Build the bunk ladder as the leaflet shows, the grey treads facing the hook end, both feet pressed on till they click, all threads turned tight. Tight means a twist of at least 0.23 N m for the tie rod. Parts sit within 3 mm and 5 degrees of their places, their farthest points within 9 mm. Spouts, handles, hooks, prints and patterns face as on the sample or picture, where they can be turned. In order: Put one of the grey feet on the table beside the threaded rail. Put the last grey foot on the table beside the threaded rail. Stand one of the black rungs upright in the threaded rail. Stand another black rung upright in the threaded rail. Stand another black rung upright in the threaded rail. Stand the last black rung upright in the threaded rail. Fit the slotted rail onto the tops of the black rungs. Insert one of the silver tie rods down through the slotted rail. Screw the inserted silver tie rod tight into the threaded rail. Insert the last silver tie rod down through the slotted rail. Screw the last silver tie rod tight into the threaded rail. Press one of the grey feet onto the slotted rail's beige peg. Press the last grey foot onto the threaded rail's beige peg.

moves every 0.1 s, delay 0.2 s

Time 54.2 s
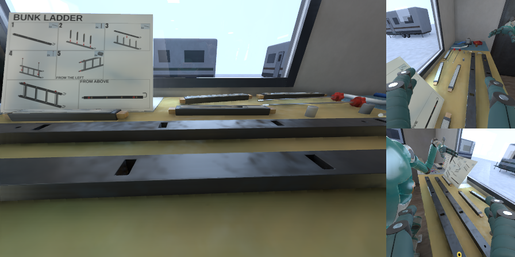C527 R574472271414531539535482592126t500425646i512574647m488574647e629510198 L450462320588533534532512406126t500575645i512426647m488426647e385512276 E513526

hold
R500498500 L500497500
R500491500e501490498 L500491499e497490497
R500483499501500500500e501481496 L500483499501500500500e495481493
R500477499e501475496 L500476499e495475494
R500473499501500500500e503472498 L500472499e495471496
R500473499e502472498 L500472499501500500500e496472496
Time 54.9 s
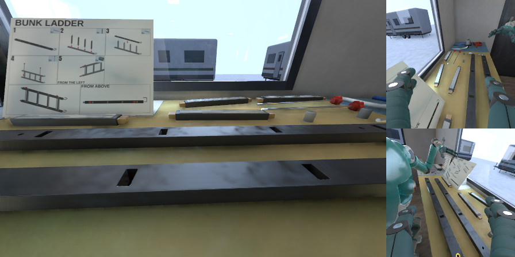C527 R574471270414531540535481592126t500425646i512574647m488574647e629510197 L450461319588533535532513406126t500575645i512426647m488426647e384512274 E513526

R500477499e500476498 L499477499e498477494
R500479500e499478498 L499480500e500479493
R500479500e499477497 L500478500e500477493
R500478499501500500500e498476496 L500477499e499476492
R500479499e498476496 L500479499500500500500e499477490
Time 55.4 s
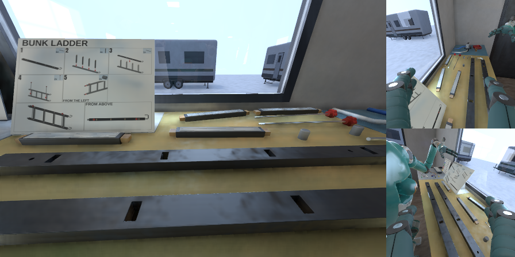C527 R574471268414531540535480592126t500425646i512574647m488574647e629508194 L449461317588532535532514406126t500575645i512426647m488426647e382510269 E513526

R500481500e498476496 L500481500e499477489
R500483501499500500500e498477496 L500483501e498477488
R500488502e496480495 L500489502499500500500e498480485
R501497502498500500500e496486494 L500498504498500500500e498486486
R501503502498501500500 L501504503e497494492
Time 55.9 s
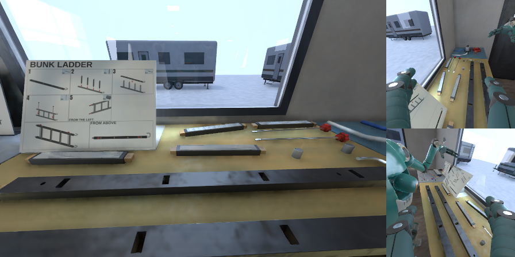C527 R573477267413530539535480592126t500425646i512574647m488574647e627511190 L449466315588532535532514406126t500575645i512426647m488426647e381512262 E513526

Le498500498
hold
L499495499
hold
E491507
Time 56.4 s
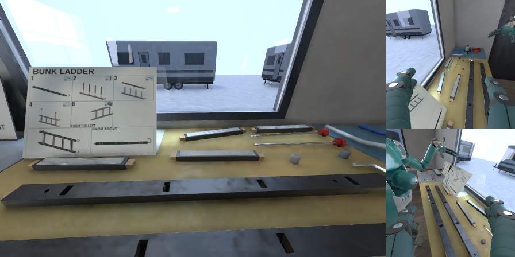C527 R573480267414531540535482592126t500425646i512574647m488574647e627513189 L449470316588533534532513406126t500575645i512426647m488426647e380514260 E513526

E468525
E437550
E413569
E406574
L500499500499500500500 E421562
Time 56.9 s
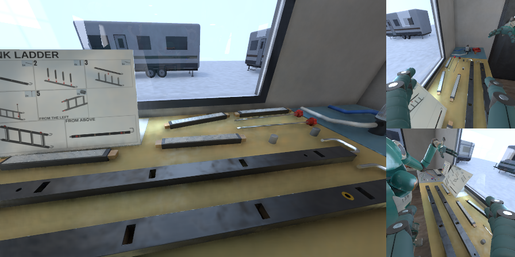C536 R563476282407531521515482597126t500425646i512574647m488574647e632509217 L431466304579533552551513415126t500575645i512426647m488426647e376510234 E501535

hold
hold
hold
hold
hold
